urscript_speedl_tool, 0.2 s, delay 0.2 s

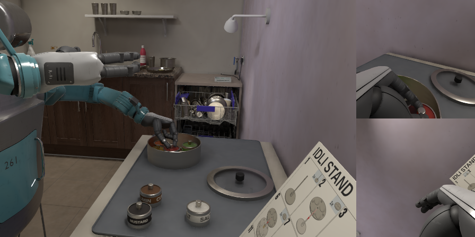R -134 48 559, 23 -9 97, 97 10 -22, 96, tips 15 -12 123, 21 106 124, 4 106 125. L -18 376 953, 36 67 -65, -87 0 -48, 3, tips 15 -34 124, 16 -57 125, 7 -45 63. Camera 456, 0 29 96, 100 -2 0

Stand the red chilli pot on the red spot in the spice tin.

speedl(in_tool([0.000, 0.000, 0.000, 0.00, 0.00, 0.00]), a=5) # right
rq_move(0) # right
set_thumb([0.000, 0.000, 0.000]) # right
set_index([0.000, 0.000, 0.000]) # right
set_middle([0.000, 0.000, 0.000]) # right
speedl(in_tool([-0.014, 0.000, 0.015, 0.00, 0.00, 0.00]), a=5) # left
rq_move(255) # left
set_thumb([-0.008, 0.044, 0.011]) # left
set_index([-0.006, -0.043, 0.013]) # left
set_middle([0.000, 0.000, 0.000]) # left
